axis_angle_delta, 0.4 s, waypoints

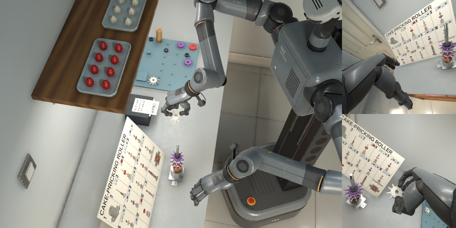R 556 -38 1065, 2 13 -99, 93 -38 -3, 14, tips 18 25 108, 26 66 109, 6 44 65, -13 42 58. L 530 301 1049, 1 0 -100, -100 0 -1, 96, tips 17 13 122, 29 -106 123, 6 -107 125, -18 -107 121. Base. Camera 841 835 2437, -16 -53 -83, -96 28 1

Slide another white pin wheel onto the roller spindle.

right position: 2.4 11.1 1.7; rotation: 0.88 -0.20 0.43 6.1; gripper: 0.0; thumb: 0.0 0.2 -0.1; index: -0.1 -0.5 -0.2; middle: 0.0 0.0 0.0; ring: 0.0 0.0 0.0
left position: 0.0 0.0 0.0
base: 0.0 0.0 0.0
